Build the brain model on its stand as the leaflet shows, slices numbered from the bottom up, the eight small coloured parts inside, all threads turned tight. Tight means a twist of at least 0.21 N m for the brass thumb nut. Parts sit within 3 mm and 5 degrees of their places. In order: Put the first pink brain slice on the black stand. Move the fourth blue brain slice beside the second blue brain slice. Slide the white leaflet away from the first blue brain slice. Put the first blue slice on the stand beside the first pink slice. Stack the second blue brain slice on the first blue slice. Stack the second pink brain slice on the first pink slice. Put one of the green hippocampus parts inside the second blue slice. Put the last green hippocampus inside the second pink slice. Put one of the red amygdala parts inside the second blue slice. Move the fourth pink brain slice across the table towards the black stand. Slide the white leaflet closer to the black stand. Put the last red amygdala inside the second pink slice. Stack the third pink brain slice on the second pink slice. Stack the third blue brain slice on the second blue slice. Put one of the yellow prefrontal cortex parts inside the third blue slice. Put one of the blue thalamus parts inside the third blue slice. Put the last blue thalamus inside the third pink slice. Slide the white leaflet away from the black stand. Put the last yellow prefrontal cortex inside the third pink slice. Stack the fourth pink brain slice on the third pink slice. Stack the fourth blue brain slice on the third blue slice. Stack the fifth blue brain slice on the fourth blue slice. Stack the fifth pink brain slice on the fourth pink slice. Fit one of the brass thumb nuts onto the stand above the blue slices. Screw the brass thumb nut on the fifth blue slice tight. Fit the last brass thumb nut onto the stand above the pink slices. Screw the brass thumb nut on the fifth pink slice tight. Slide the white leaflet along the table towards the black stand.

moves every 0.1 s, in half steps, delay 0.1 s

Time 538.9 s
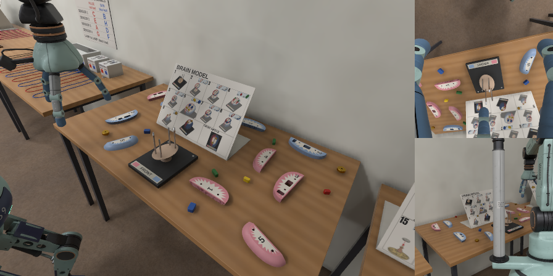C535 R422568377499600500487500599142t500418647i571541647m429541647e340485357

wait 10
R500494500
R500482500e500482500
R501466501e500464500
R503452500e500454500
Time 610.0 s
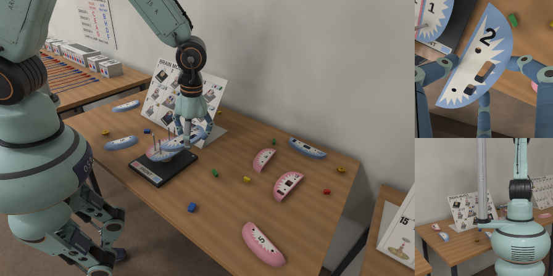C535 R494602391499600500577501436064t500455647i533520646m468519646e434477390

B491515500
B486523500
B482529500
B481531500
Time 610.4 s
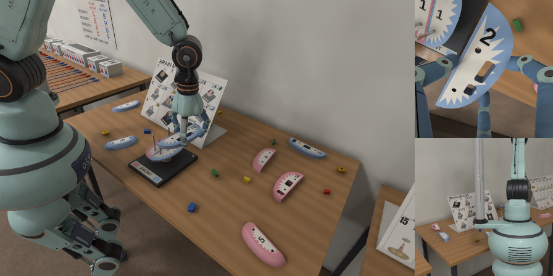C535 R489602397499600500577501436064t500455647i533520646m468519646e428477398

B481531500
R501500499 B482529500
B485524500
B490516500
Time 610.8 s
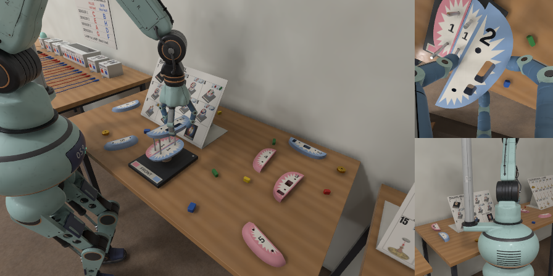C535 R480602408499600500577501436064t500455647i533520646m468519646e421477407

B495508500
hold
hold
Rm502490498
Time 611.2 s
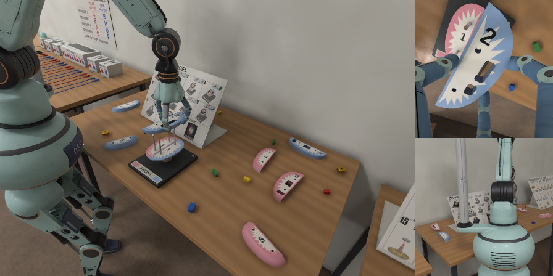C535 R477602412499600500577501436064t500455647i533520646m468519646e417477411

hold
hold
hold
hold
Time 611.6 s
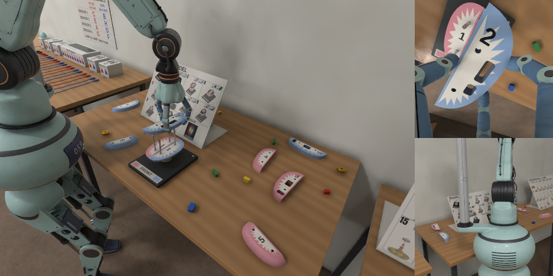C535 R477602412499600500577501436064t500455647i533520646m468519646e417477411

R501518501503496503500
R506534503506492503500
R504528501504494501500
hold
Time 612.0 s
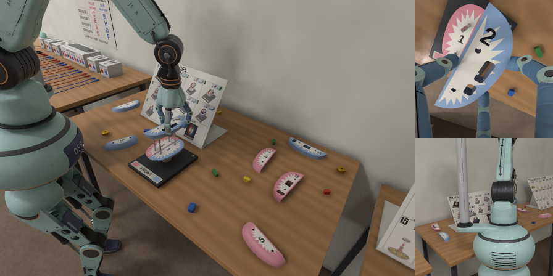C535 R477607413497600503579504439064t500455647i533520646m467519646e420479410

hold
hold
hold
R501500501
R501502501
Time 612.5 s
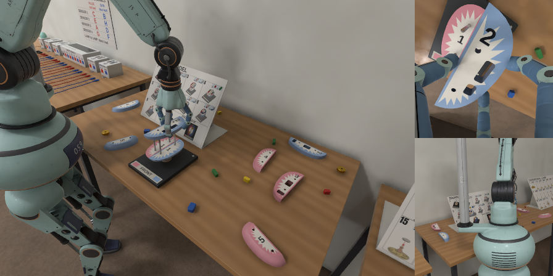C535 R477607413498600503579504439064t500455647i533520646m467519646e421479410

R500506500
R500508500
R500510500
R500510500
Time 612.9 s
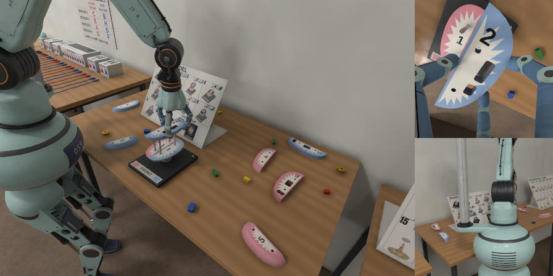C535 R477608413498600503579504439064t500455647i533520646m467519646e422480410

R499510499
R500510500
R500508500
R500508500
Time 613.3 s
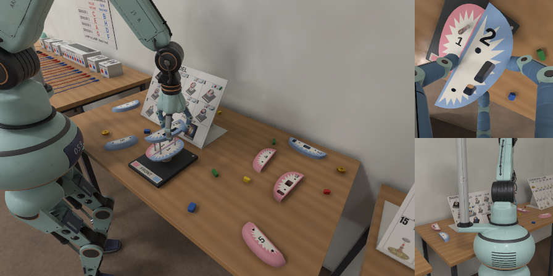C535 R477611413497600503579504439064t500455647i533520646m467519646e423481410

R500510500
R500510500
R500506500
hold
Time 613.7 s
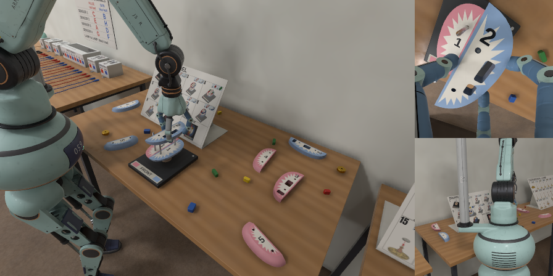C535 R477613413498600503579504439064t500455647i533520646m467519646e425482410

hold
R500520500
R500542500
R500556500
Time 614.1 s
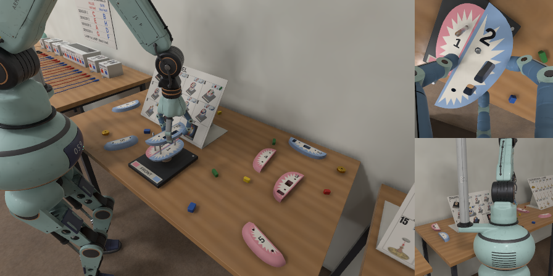C535 R477615413498600503579504439064t500455647i533520646m467519646e426483410

R500558500
R500548500
R499534499
R499516499
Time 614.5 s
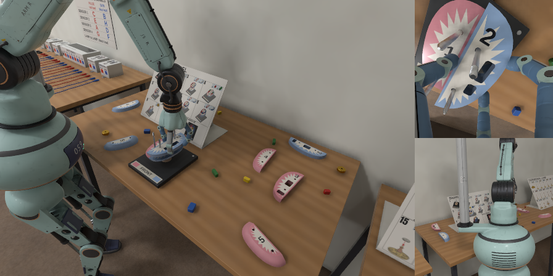C535 R478628413497600503579504439064t500455647i533520646m467519646e434491410

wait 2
R500500500t500512498i495493498m503495499
Rt500504500i499497500m501498500
Rt500499500i501500500m499500500
Rt500497500i503501500m497501500
Rt500495500i505502500m495502500
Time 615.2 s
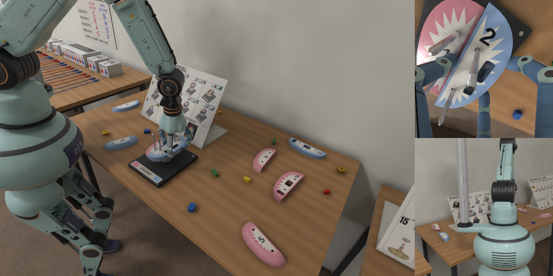C535 R477629413498600503579504439067t500453647i534521646m467520646e434491410

R499496501t500490499i513506500m486507500
R499476501t500492499m488506500
R500452500t500498499i508504500m492505500
R500428500t500502500
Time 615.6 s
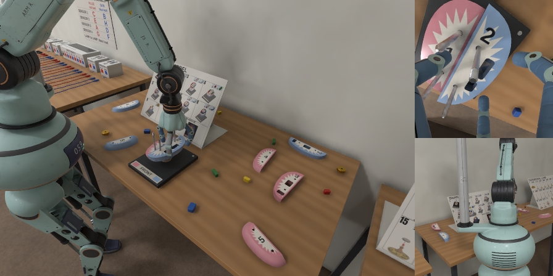C535 R477625413498600503579504439090t500444646i545526646m455525646e433490410

R500410500
R500414500
R500430500
R500460500
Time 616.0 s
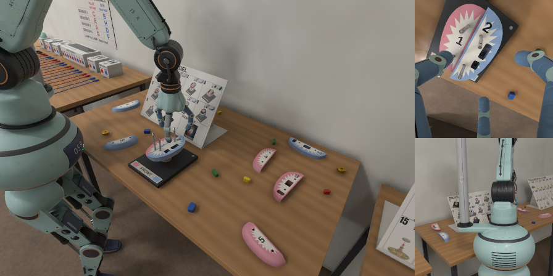C535 R477608413498600503579503439090t500447646i546527646m454527646e422480410

hold
hold
hold
R491488513500496500500t500501500i499499500m501500500
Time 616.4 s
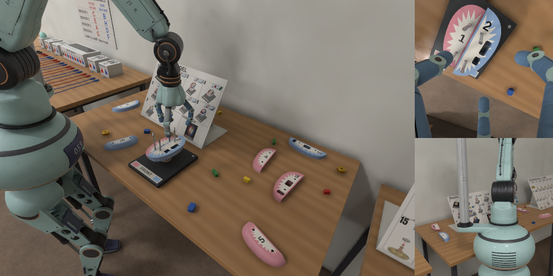C535 R477604413498600503579504439090t500447646i546527646m454527646e419478410

R477476528500492500500
R460472548500480500500
R443478564500466500500
R432482576500456500500
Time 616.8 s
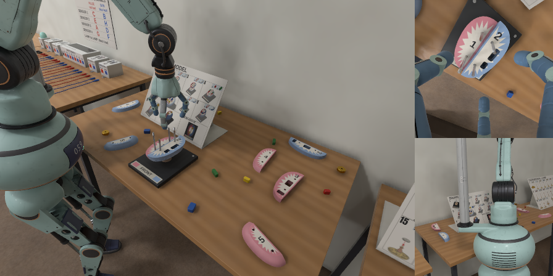C535 R471600420498600503585503448088t500448646i545526646m455527646e414475413

R427486582501452499500
R424492582503450500500
R424496582501448501500
R427498585500446500500
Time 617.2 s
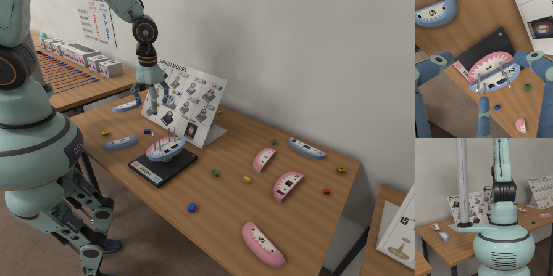C535 R455597437498600502598502482088t500448646i545526646m455527646e403469418

R428500586501444499500
R431504586503444500500
R433508587501444501500
R437510588501442501500
